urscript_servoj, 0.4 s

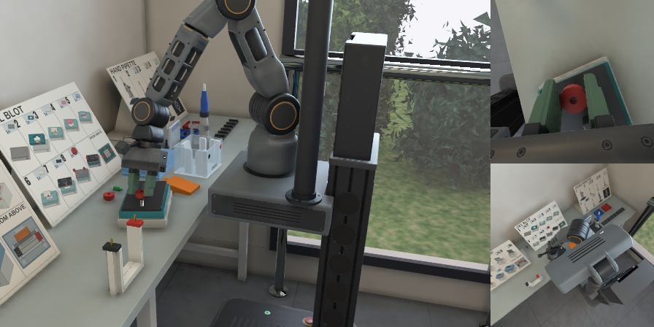R joints -37 18 131 54 26 75, 320 281 97, -3 42 -91, 100 8 0, 29. Torso joints 489. Base. Camera -199 1250 605, 24 -90 -37, -96 -27 4
servoj([-0.6490, 0.3165, 2.2928, 0.9363, 0.4560, 1.3016])
rq_move(177)
set_torso([0.489])
set_base([0.000, 0.000, 0.0000])

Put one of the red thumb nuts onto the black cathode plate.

servoj([-0.6535, 0.3485, 2.2908, 0.9911, 0.4363, 1.2452])
rq_move(204)
set_base([0.000, 0.000, -0.0004])
